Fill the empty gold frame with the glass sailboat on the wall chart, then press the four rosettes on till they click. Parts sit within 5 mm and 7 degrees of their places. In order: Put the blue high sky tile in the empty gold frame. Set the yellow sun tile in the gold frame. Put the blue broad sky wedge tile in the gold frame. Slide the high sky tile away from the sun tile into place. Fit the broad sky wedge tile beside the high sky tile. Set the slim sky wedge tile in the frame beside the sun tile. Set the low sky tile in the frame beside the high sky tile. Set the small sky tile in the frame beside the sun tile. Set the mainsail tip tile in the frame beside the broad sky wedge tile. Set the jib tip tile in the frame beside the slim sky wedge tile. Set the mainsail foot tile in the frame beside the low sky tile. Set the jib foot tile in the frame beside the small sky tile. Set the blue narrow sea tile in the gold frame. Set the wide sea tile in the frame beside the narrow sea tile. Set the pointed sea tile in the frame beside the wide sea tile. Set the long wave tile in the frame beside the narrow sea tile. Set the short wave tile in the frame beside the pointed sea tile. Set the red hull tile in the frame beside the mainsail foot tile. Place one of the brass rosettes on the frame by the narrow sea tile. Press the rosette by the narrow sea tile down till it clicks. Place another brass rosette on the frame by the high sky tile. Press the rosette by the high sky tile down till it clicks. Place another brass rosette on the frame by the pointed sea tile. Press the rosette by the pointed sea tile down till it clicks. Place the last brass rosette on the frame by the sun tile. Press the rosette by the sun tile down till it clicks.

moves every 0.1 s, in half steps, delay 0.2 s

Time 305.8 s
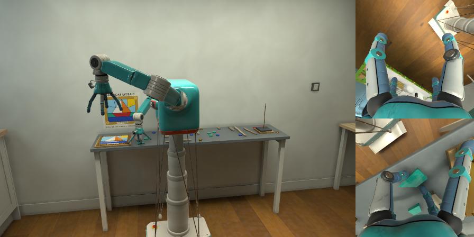C515 R415679740500600501459499591036t500475623i595500610m500525623r406500610e448587792 L412563533501600500486500599126t500573623i573500623m500427623r427500623e475536511

Rt500505500i501500499m500497500r498500498
Rm500496500
Rt500505500m500496500
Rt500505500i502500498m500496500
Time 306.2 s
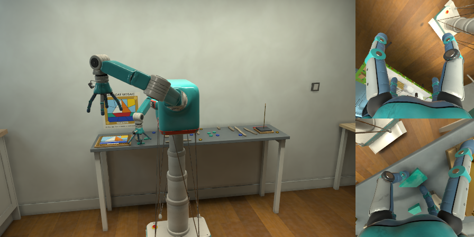C515 R415679740500600501459499591031t500478623i594500610m500523623r406500610e448587792 L412563533501600500486500599126t500573623i573500623m500427623r427500623e475536511

Rt500505500m500496500
Rt500506500m500496500
Rt500501499m500499500
Rt500505497i501500499m500493497r499500499
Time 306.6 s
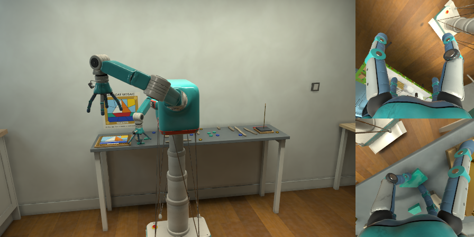C515 R415678740500600501459499591024t500483624i594500610m500520623r406500611e448587792 L412563533501600500486500599126t500573623i573500623m500427623r427500623e475536511

Rt500506496i499500500m500491496r501500500
Rt500507497i498500501m500491496r502500501
Ri498500502m500492497r502500501
Rt500506498i499500501m500490496r501500501
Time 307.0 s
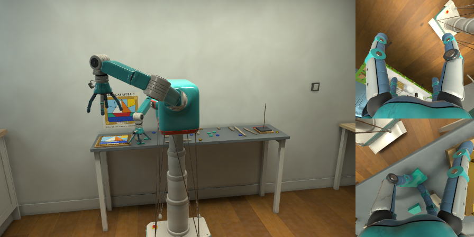C515 R415678740500600501459499591018t500485622i592500612m500517622r408500612e448587792 L412563533501600500486500599126t500573623i573500623m500427623r427500623e475536511

Rt500507497i499500501m500489495r501500500
Rt500508496i498500501m500488494r501500500
Rt500509495i497500502m500486493r501500501
Rt500510495i497500502m500485492r506500504
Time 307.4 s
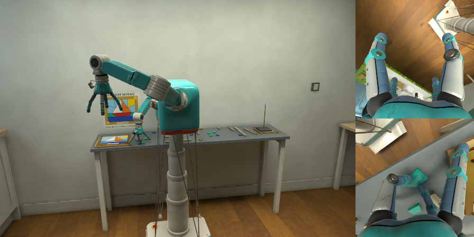C515 R415678740500600501459499591018t500486622i589500614m500517622r412500615e448587792 L412563533501600500486500599126t500573623i573500623m500427623r427500623e475536511

Ri495500503
Ri495500503r504500502
Ri495500503r502500501
Ri496500502r503500501
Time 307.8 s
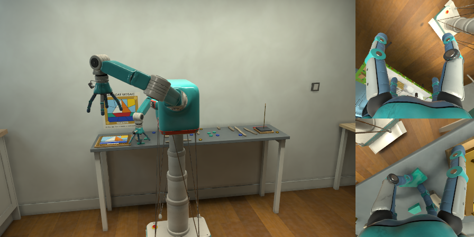C515 R415678740500600501459499591018t500486622i585500617m500517622r417500619e448587792 L412563533501600500486500599126t500573623i573500623m500427623r427500623e475536511

Ri496500502r504500502
hold
Ri497500502r504500502
hold
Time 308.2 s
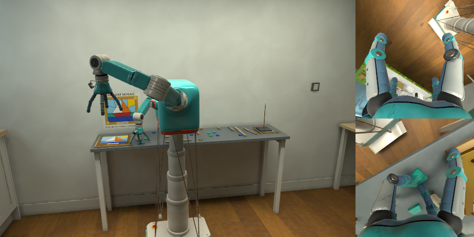C515 R415678740500600501459499591018t500486622i580500620m500517622r421500620e448587792 L412563533501600500486500599126t500573623i573500623m500427623r427500623e475536511

hold
R502496501i499500500r502500501
R502492501
R500488500
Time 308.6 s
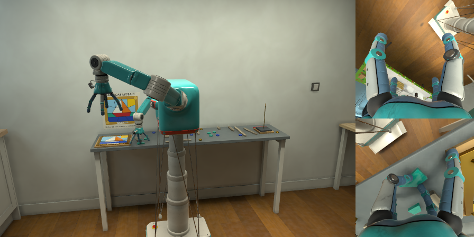C515 R415678740500600501459499591018t500486622i579500621m500517622r424500622e448587792 L412563533501600500486500599126t500573623i573500623m500427623r427500623e475536511

R498480499i498500501
R489454502500502500500
R473432507500506500500
R443444514500512500500
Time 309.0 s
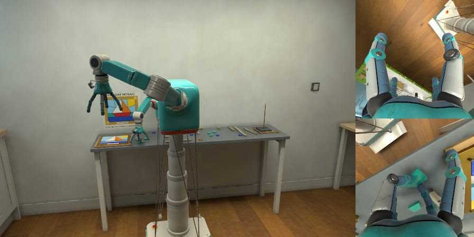C515 R414673740500600501459499591018t500486622i577500621m500517622r425500622e447584793 L412563533501600500486500599126t500573623i573500623m500427623r427500623e475536511

R414470520500516500500
R395490523500520500500
R388498526500522500500
R391500525500522500500
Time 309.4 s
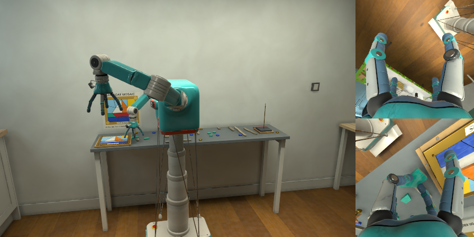C515 R398666744500600501470499595018t500486622i576500622m500517622r425500622e442581791 L412563533501600500486500599126t500573623i573500623m500427623r427500623e475536511

R402500523502520501500
R426498518502516501500
R455498512502510501500
R479498505
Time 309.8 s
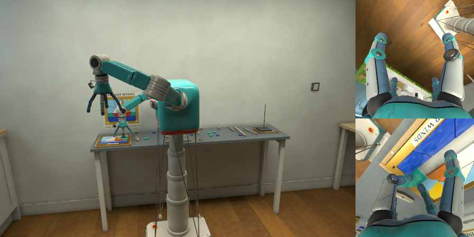C515 R377666749500600501485499599018t500486622i576500622m500517622r425500622e434586785 L412563533501600500486500599126t500573623i573500623m500427623r427500623e475536511

hold
R502496501
hold
hold
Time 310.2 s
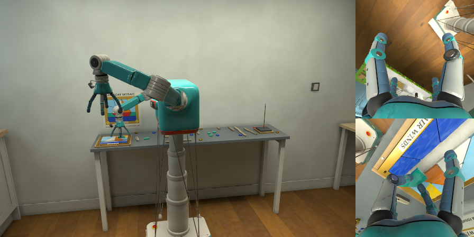C515 R374666749500600501486499599018t500486622i576500622m500517622r425500622e432587784 L412563533501600500486500599126t500573623i573500623m500427623r427500623e475536511

hold
B504500500
B515500500
B529500499
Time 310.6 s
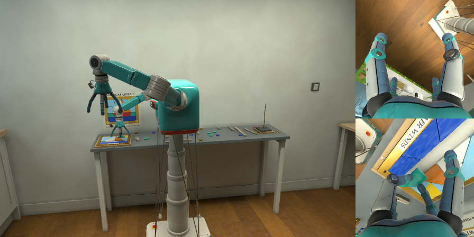C515 R374666749500600501486499599018t500486622i576500622m500517622r425500622e432587784 L412563533501600500486500599126t500573623i573500623m500427623r427500623e475536511

B542500498
B551500497
B555500497
B555500496
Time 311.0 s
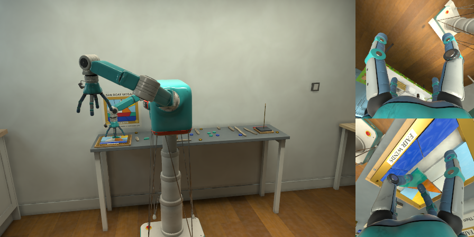C515 R360666747500600501486499599018t500486622i576500622m500517622r425500622e421587782 L398563531501600500486500599126t500573623i573500623m500427623r427500623e464536509

B549499496
B539499498
B526499501
R507494500499500502500
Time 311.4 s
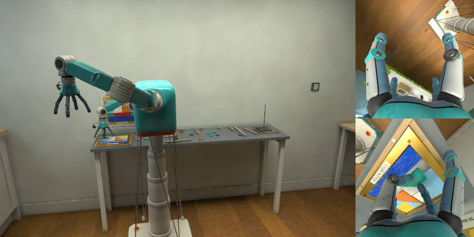C515 R338666746500600501488499599018t500486622i576500622m500517622r425500622e397587780 L372564529501600500487500599126t500573623i573500623m500427623r427500623e436536506

hold
R504496501
hold
hold
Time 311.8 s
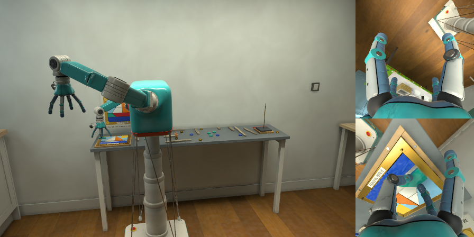C515 R336666745499600501487499599018t500486622i576500622m500517622r425500622e394587779 L371563528501600500487500599126t500573623i573500623m500427623r427500623e433536506

hold
hold
hold
hold
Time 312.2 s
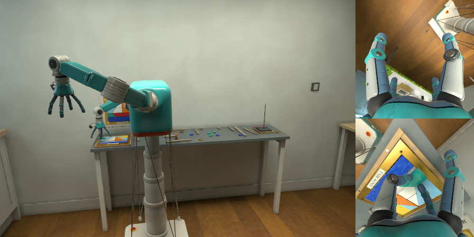C515 R335666745500600501487499599018t500486622i576500622m500517622r425500622e393587779 L371563528501600500487500599126t500573623i573500623m500427623r427500623e433536506

hold
B500500500
hold
hold
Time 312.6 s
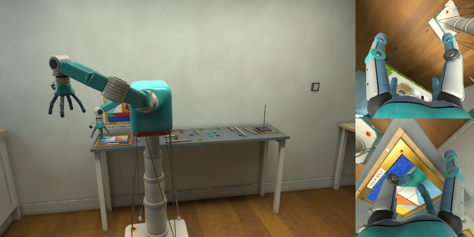C515 R335666745500600501487499599018t500486622i576500622m500517622r425500622e393587779 L370563528501600500487500599126t500573623i573500623m500427623r427500623e434536506

hold
R509508504
R519520508
R517524507
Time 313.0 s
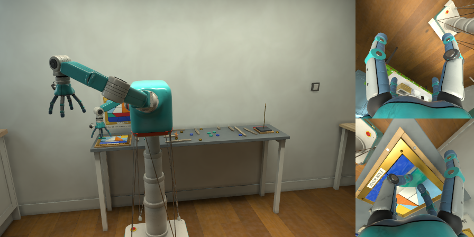C515 R335666745500600501487499599018t500486622i576500622m500517622r425500622e393587779 L371563528501600500487500599126t500573623i573500623m500427623r427500623e434536506

R510522503
R504514501
hold
R502496501
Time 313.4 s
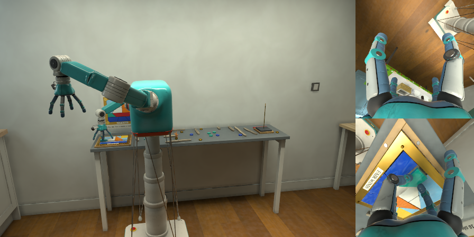C515 R338672746500600501487499599018t500486622i576500622m500517622r425500622e395589779 L371563528501600500487500599126t500573623i573500623m500427623r427500623e434536506

hold
hold
hold
R500500500500502500500
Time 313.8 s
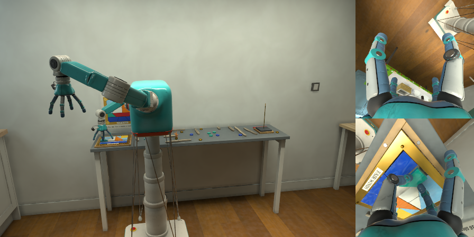C515 R338672746500600501487499599018t500486622i576500622m500517622r425500622e395589779 L371563528501600500487500599126t500573623i573500623m500427623r427500623e434536506

hold
R502504501
R502506501
R503508500
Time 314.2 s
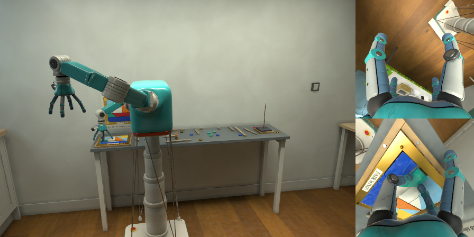C515 R338673746500600501488499599018t500486622i576500622m500517622r425500622e395590779 L371563528501600500487500599126t500573623i573500623m500427623r427500623e434536506

R501508498
R498506499
R497502498
hold
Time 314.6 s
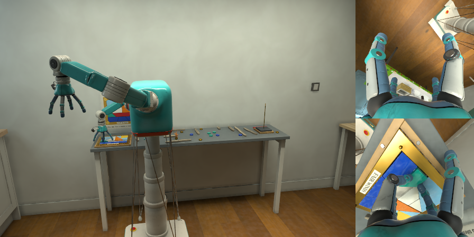C515 R338675746500600501488499599018t500486622i576500622m500517622r425500622e395591779 L371563528501600500487500599126t500573623i573500623m500427623r427500623e434536506

hold
hold
hold
hold
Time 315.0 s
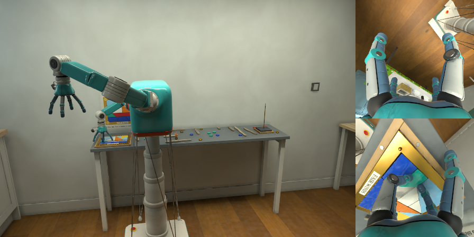C515 R337675746500600501488499599018t500486622i576500622m500517622r425500622e395591778 L371563528501600500487500599126t500573623i573500623m500427623r427500623e434536506

Rt500508496i502500499m500487494r498500499
R500498500t500501498i509500495m500495497r490500494
Rt500493500i513500493m500504500r488500494
Rt500490501i517500489m500507501r482500488
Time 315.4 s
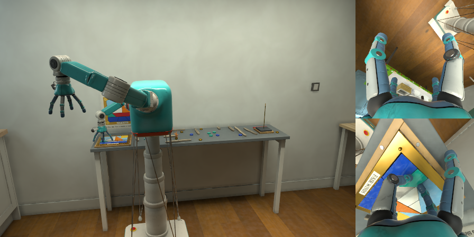C515 R337675746500600501488499599018t500485622i578500621m500517622r422500621e395591778 L371563528501600500487500599126t500573623i573500623m500427623r427500623e434536506

R503498500t500491502i513500490m500509502r488500491
Rt500495501i507500494m500506501r494500495
R506488502i504500496r497500497
R511474505500498500500r498500498
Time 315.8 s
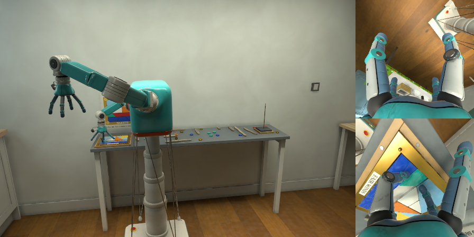C515 R337675746500600501488499599035t500476623i594500610m500524623r408500613e395591778 L371563528501600500487500599126t500573623i573500623m500427623r427500623e434536506

R533458516500492500500
R559448528500486500500
R584464541500480500500
R603486549498476499500r496500497
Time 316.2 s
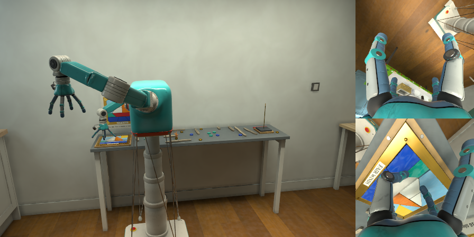C515 R344667749499600501482499598036t500475623i596500608m500525623r410500614e400584784 L370563528501600500487500599126t500573623i573500623m500427623r427500623e434536506

R604496550498474499500
R597496547500476500500
R572498534500482500500r497500497
R546498521500490497500r497500497
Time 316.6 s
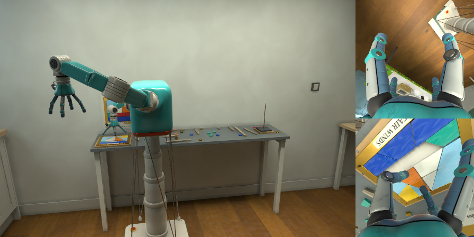C515 R363666758499600501467499594036t500475623i596500608m500525623r408500612e411573790 L371563528501600500487500599126t500573623i573500623m500427623r427500623e434536506

R523498509500496497500r497500497
R508498503500498500500
hold
hold
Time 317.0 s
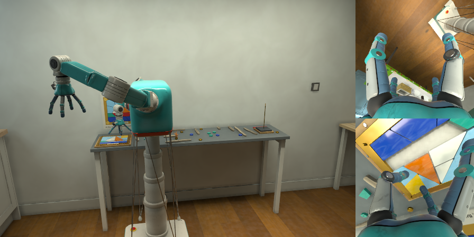C515 R371666762499600501460499592036t500475623i596500608m500525623r407500611e417565792 L371563528501600500487500599126t500573623i573500623m500427623r427500623e434536506

hold
B493500500
B481500500
B468500500
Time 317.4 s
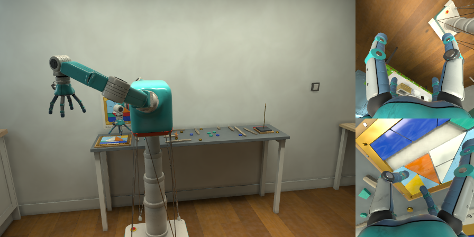C515 R372666762500600501460499592036t500475623i596500608m500525623r407500611e418565793 L371564528501600500487500599126t500573623i573500623m500427623r427500623e435536506

R510496503 B456500499
B447500499
B441500500
B438500500
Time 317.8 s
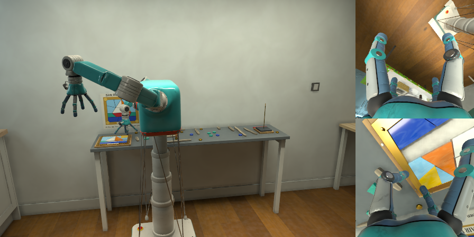C515 R387666764499600501460499591036t500475623i596500608m500525623r407500611e430565794 L387563530501600500487500599126t500573623i573500623m500427623r427500623e447536507

B438500500
B443500500
B449500500
B459500500
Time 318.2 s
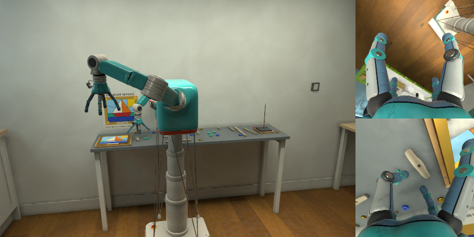C515 R416666768499600501460499591036t500475623i596500608m500525623r407500611e461565798 L416563534501600500487500599126t500573623i573500623m500427623r427500623e478536512

B471500500
B485500500
hold
hold
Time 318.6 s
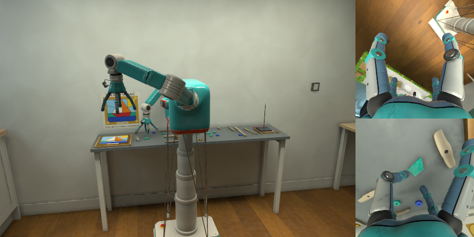C515 R428666770499600501460499591036t500475623i596500608m500525623r407500611e473565800 L428563536501600500486500599126t500573623i573500623m500427623r427500623e490536513

hold
hold
hold
hold
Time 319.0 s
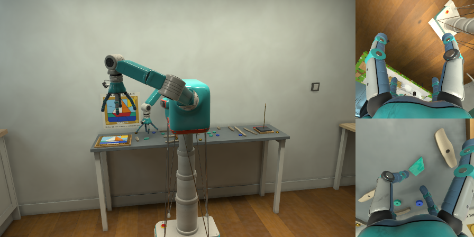C515 R428666770499600501460499591036t500475623i596500608m500525623r407500611e474565800 L428563536501600500487500599126t500573623i573500623m500427623r427500623e491536513

B500500500
hold
hold
hold
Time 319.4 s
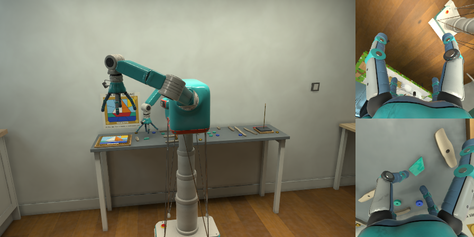C515 R428666770499600501460499591036t500475623i596500608m500525623r407500611e474565800 L428564535501600500487500599126t500573623i573500623m500427623r427500623e491536513

hold
hold
hold
hold
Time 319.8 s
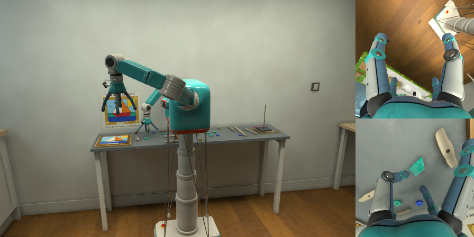C515 R428666770499600501460499591036t500475623i596500608m500525623r407500611e474565800 L428563535501600500487500599126t500573623i573500623m500427623r427500623e491536513

hold
R503498500
hold
hold
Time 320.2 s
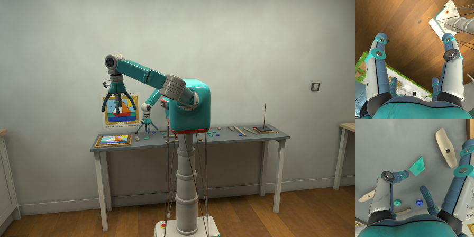C515 R428666770499600501460499591036t500475623i596500608m500525623r407500611e474565800 L428563535501600500487500599126t500573623i573500623m500427623r427500623e491536513

hold
R490508497500502500500
R479520495500504500500
R483540496500504500500
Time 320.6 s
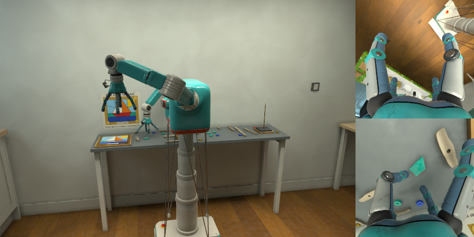C515 R428667769499600501460499592036t500475623i596500608m500525623r407500611e474566800 L428563535501600500487500599126t500573623i573500623m500427623r427500623e491536513

R496552499
R503546500
R503528500
R501512498
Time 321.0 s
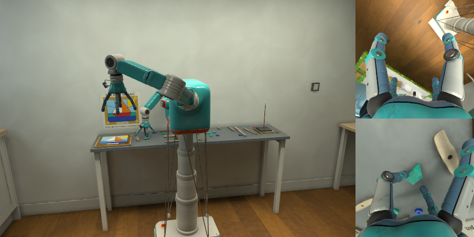C515 R426676769500600501462499592036t500475623i596500608m500525623r407500611e472574799 L428563536501600500487500599126t500573623i573500623m500427623r427500623e491536513

hold
hold
hold
hold
